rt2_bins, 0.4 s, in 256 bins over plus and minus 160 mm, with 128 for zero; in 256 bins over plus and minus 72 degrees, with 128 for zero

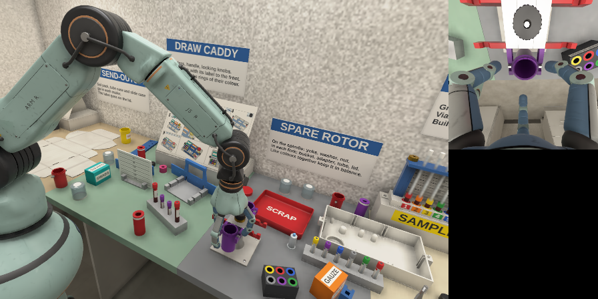R 248 -474 974, 2 -1 -100, -50 -87 0, 83, tips 0 -50 147, 42 25 146, -43 25 146. Base. Camera -224 -674 1474, 81 39 -44, 47 -88 8

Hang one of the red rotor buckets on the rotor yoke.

0 151 177 164 128 129 140 104 128 128 128 128 128 128 128 128 128 128 128 128
